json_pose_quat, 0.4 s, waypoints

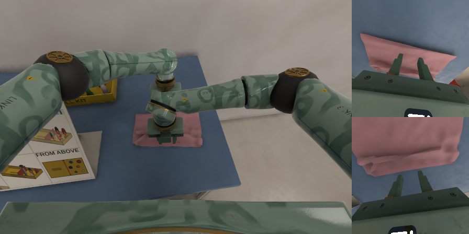R 355 32 54, -1 0 -100, 4 -100 0, 39. L 493 36 53, -21 -1 -98, 3 -100 0, 39. Base. Head 0 57. Camera 111 0 594, 54 0 -84, 0 -100 0
{"right": {"position": [0.355, 0.032, 0.054], "rotation": [0.002, 1.000, 0.018, -0.006], "gripper": 0.039}, "left": {"position": [0.493, 0.036, 0.053], "rotation": [0.002, 0.994, 0.013, -0.107], "gripper": 0.039}, "base": [0.000, 0.000, 0.000], "head": [-0.001, 0.998]}

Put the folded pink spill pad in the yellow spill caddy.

{"right": {"position": [0.359, 0.034, 0.022], "rotation": [0.002, 1.000, 0.002, -0.007]}, "left": {"position": [0.491, 0.035, 0.020]}}
